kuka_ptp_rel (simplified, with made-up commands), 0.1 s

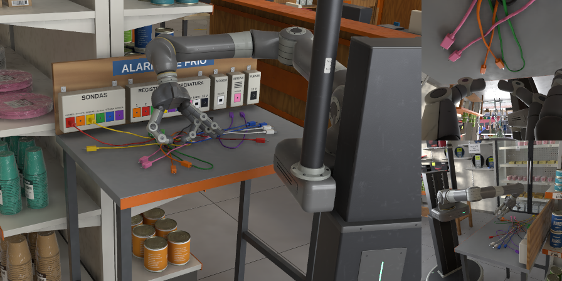R joints 0 78 85 88 -87 114 131, 364 398 73, -49 -11 -87, 15 -99 4, 22, tips 0 -24 158, 30 124 157, 0 22 160, -30 125 157. Torso joints 727. Camera -1175 636 687, 91 -20 -36, -20 -98 4

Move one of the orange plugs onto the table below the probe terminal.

PTP_REL {A1 1.36, A2 2.13, A3 0.84, A4 2.71, A5 -0.11, A6 -3.95, A7 8.21}
GRIP(22.1)
SET_torso({t1 -0.9})
